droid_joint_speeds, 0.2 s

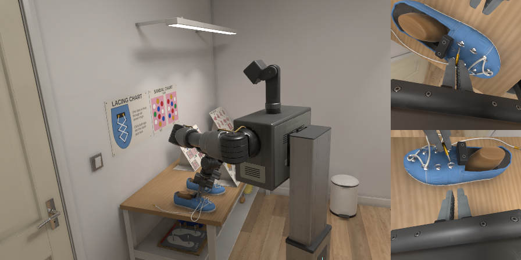R joints 74 29 -106 91 -31 3 31, 533 -60 86, 7 62 -78, 88 32 34, 8. L joints 89 -8 -122 93 -71 -18 -47, 492 34 91, 30 15 -94, -81 -48 -33, 5. Torso joints 846. Base. Camera -528 1070 852, 68 -69 -25, -73 -68 -7

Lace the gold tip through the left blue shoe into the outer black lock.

[-0.01, -0.04, 0.01, 0.00, 0.00, -0.04, 0.02, 0.92, -0.02, 0.05, -0.05, 0.03, 0.16, -0.16, -0.24, 1.00, 0.000, 0.000, 0.000, 0.00]
